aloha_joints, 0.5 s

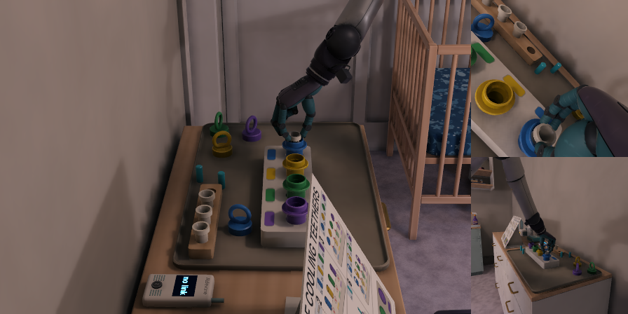R joints 53 71 46 106 42 -22 -97, 555 -68 101, 0 0 -100, 99 17 0, 22, tips 16 28 124, 24 65 125, 6 65 125, -10 43 56, -22 42 51. Torso joints 891. Base. Camera 665 1368 839, 2 -87 -48, -100 0 -4
[0.917, 1.239, 0.810, 1.853, 0.731, -0.378, -1.691, 0.23, 0.016, 0.028, 0.124, 0.024, 0.065, 0.125, 0.006, 0.065, 0.125, -0.010, 0.043, 0.056, -0.022, 0.042, 0.051, 0.891, 0.000, 0.000, 0.000]

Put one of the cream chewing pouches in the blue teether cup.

[0.915, 1.232, 0.809, 1.855, 0.736, -0.376, -1.690, 0.28, 0.016, 0.024, 0.124, 0.024, 0.068, 0.125, 0.006, 0.068, 0.125, -0.011, 0.043, 0.056, -0.022, 0.042, 0.051, 0.891, 0.000, 0.000, 0.000]
